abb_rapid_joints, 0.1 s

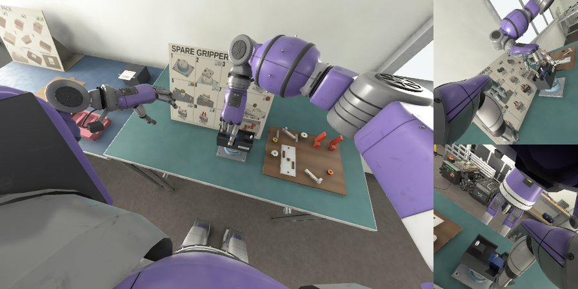R joints 86 5 -87 66 108 -102 -116, 378 34 990, 0 0 -100, -100 2 0, 72, tips 15 -13 123, 15 105 124, 6 43 74, -10 40 66. L joints -12 47 25 126 83 -58 -33, 355 274 1027, 26 -23 -94, -71 61 -35, 74, tips 15 -2 125, 21 -91 126, 4 -92 125, -13 -92 122. Torso joints 524. Base. Head 15 61. Camera 85 17 1402, 47 13 -87, 26 -97 0
T_ROB_R: MoveAbsJ [85.5,5.0,-86.9,66.0,108.4,-102.3,-115.7], vmax, fine, tool0;
T_ROB_R: g_MoveTo 72.0;
T_ROB_R: Set_thumb [14.9,-12.5,122.9];
T_ROB_R: Set_index [15.4,105.5,123.8];
T_ROB_R: Set_middle [5.9,43.4,74.1];
T_ROB_R: Set_ring [-9.9,40.1,66.0];
T_ROB_L: MoveAbsJ [-12.2,47.1,24.9,126.2,83.2,-57.6,-32.5], vmax, fine, tool0;
T_ROB_L: g_MoveTo 74.3;
T_ROB_L: Set_thumb [14.7,-2.1,124.6];
T_ROB_L: Set_index [21.4,-91.3,125.8];
T_ROB_L: Set_middle [3.5,-91.5,125.3];
T_ROB_L: Set_ring [-12.6,-92.3,121.8];
Set_torso [524.4];
Set_base [0.0,0.0,0.0];
Set_head [15.0,61.0];

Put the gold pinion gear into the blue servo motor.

T_ROB_R: MoveAbsJ [86.3,8.0,-85.3,71.3,108.6,-100.2,-111.1], vmax, fine, tool0;
T_ROB_R: g_MoveTo 63.4;
T_ROB_R: Set_thumb [14.9,-3.5,123.9];
T_ROB_R: Set_index [15.4,101.5,124.8];
T_ROB_R: Set_middle [5.8,43.6,73.6];
T_ROB_R: Set_ring [-9.9,40.1,66.1];
T_ROB_L: MoveAbsJ [-12.2,47.1,24.9,126.3,83.1,-57.6,-32.4], vmax, fine, tool0;
T_ROB_L: g_MoveTo 74.0;
T_ROB_L: Set_thumb [15.5,-1.8,124.7];
T_ROB_L: Set_index [20.9,-91.8,125.8];
T_ROB_L: Set_middle [3.5,-91.8,125.2];
T_ROB_L: Set_ring [-12.6,-92.2,121.8];
Set_base [0.0,-0.1,0.0];
